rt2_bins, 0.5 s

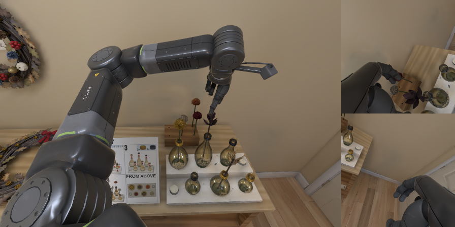R 347 -398 1265, 0 0 -100, 90 43 0, 43, tips 15 18 124, 24 76 126, 7 76 125, -10 40 66, -21 39 60. L 469 230 1216, -12 10 -99, -96 -26 9, 67, tips 15 -6 124, 24 -88 125, 6 -89 125, -10 -41 66, -22 -39 59. Base. Head 43 37. Camera 55 58 1495, 58 55 -60, 68 -73 0

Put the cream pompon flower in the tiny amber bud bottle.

0 128 129 128 128 128 128 140 128 128 128 128 128 128 128 128 128 128 128 128 128 128 128 153 187 93 121 118 128 87 127 128 128 128 129 128 128 130 128 128 128 129 128 128 129 128 128 128 128 128
